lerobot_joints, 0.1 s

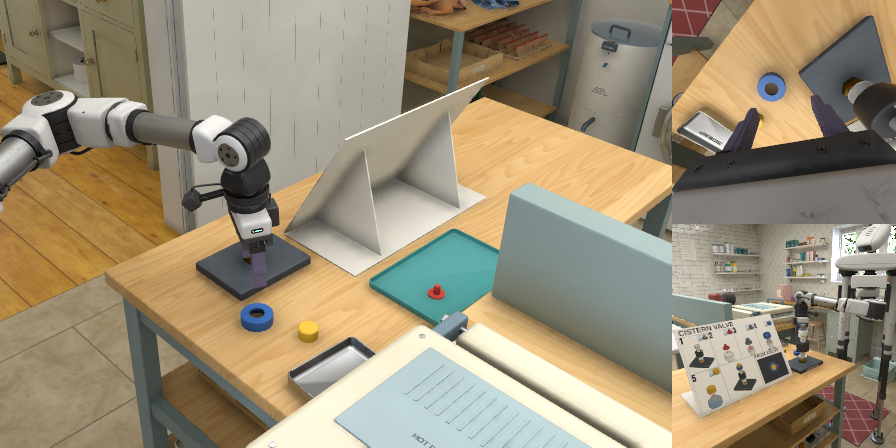R joints -14 93 81 113 88 96 131, 587 -312 104, 6 -3 -100, 77 64 3, 72. Torso joints 576. Base. Camera -331 -782 845, 79 29 -54, 36 -93 4
{"j1.pos": -13.8, "j2.pos": 92.6, "j3.pos": 81.1, "j4.pos": 112.7, "j5.pos": 88.0, "j6.pos": 96.1, "j7.pos": 130.9, "grip.pos": 66, "t1.pos": 575.6, "forward.pos": 0.0, "left.pos": 0.0, "turn_left.pos": 0.0}

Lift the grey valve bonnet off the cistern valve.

{"j1.pos": -16.1, "j2.pos": 94.4, "j3.pos": 78.9, "j4.pos": 116.3, "j5.pos": 91.1, "j6.pos": 95.0, "j7.pos": 105.3, "grip.pos": 66, "t1.pos": 575.0, "forward.pos": 0.0, "left.pos": 0.0, "turn_left.pos": 0.0}
